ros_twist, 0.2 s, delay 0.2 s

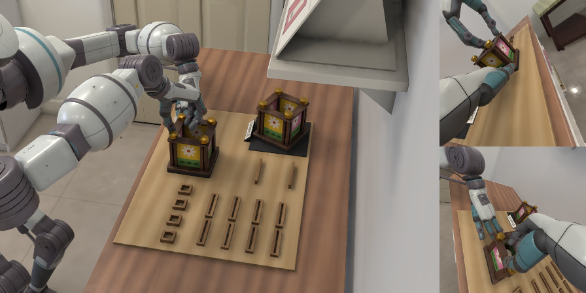R 612 237 140, -1 1 -100, 48 88 1, 32, tips 26 30 154, 33 82 154, 9 83 154. L 549 405 1, 18 4 -98, -63 77 -9, 35, tips 73 -127 92, 37 -177 120, 6 -189 126. Base. Camera 1351 -858 1114, -39 68 -62, 87 49 0

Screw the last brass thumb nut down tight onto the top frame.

right_twist: {linear: {x: 0.029, y: -0.063, z: 0.003}, angular: {x: 0.00, y: 0.00, z: 0.00}}
right_gripper: {position: 0.026}
right_thumb: {thumb_x: -0.006, thumb_y: 0.000, thumb_z: -0.002}
right_index: {index_x: 0.000, index_y: 0.000, index_z: 0.000}
right_middle: {middle_x: 0.000, middle_y: 0.000, middle_z: 0.000}
left_twist: {linear: {x: 0.000, y: 0.000, z: 0.000}, angular: {x: 0.00, y: 0.00, z: 0.00}}
left_gripper: {position: 0.033}
left_thumb: {thumb_x: 0.000, thumb_y: 0.000, thumb_z: 0.000}
left_index: {index_x: -0.002, index_y: 0.005, index_z: 0.000}
left_middle: {middle_x: 0.000, middle_y: 0.000, middle_z: 0.000}
cmd_vel: {linear: {x: 0.000, y: 0.000}, angular: {z: 0.00}}
